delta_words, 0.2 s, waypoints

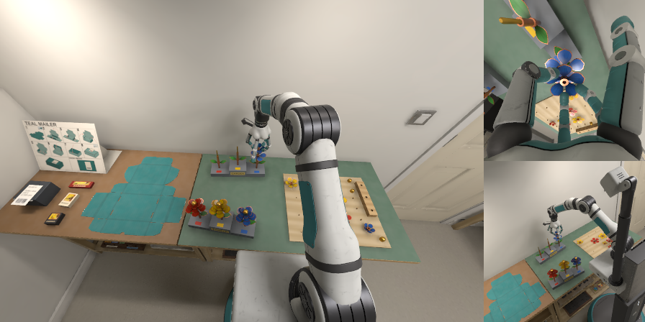R 89 680 671, 0 100 0, 100 0 -1, 39, tips 0 -26 146, 97 -32 141, 16 23 146, -17 23 146, -99 -32 140. Base. Camera 894, 0 76 64, 100 0 0

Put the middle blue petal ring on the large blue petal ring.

R down 10 cw 1 close 2t500502500i501500500m499499500r501499500l500500500 B500500500
